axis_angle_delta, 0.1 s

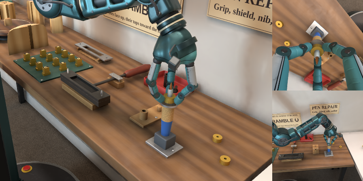R 566 -127 152, -1 0 -100, -91 41 1, 26, tips 0 -23 152, 18 10 153, -18 11 153. Base. Camera 622 -767 507, -18 86 -48, 97 23 5

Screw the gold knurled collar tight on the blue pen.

position: 0.1 0.0 0.0; rotation: 0.00 0.00 -1.00 11.1; gripper: 1.0; thumb: 0.0 1.0 -0.4; index: -1.1 -0.6 -0.7; middle: 1.1 -0.6 -0.7
base: 0.0 0.0 0.0
